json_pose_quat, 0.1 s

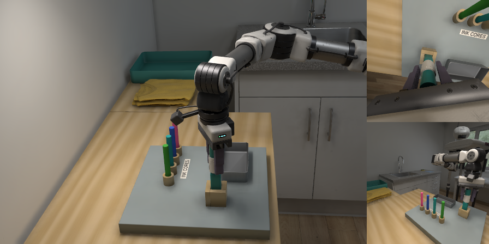R 631 454 143, 0 0 -100, 65 -76 0, 41. Base. Camera 282 1298 727, 40 -79 -45, -90 -42 -6
{"arm": {"position": [0.631, 0.454, 0.143], "rotation": [0.001, 0.938, 0.346, 0.000], "gripper": 0.041}, "base": [0.000, 0.000, 0.000]}

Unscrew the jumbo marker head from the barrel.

{"arm": {"position": [0.631, 0.454, 0.144], "rotation": [0.001, 0.994, 0.113, 0.000]}}
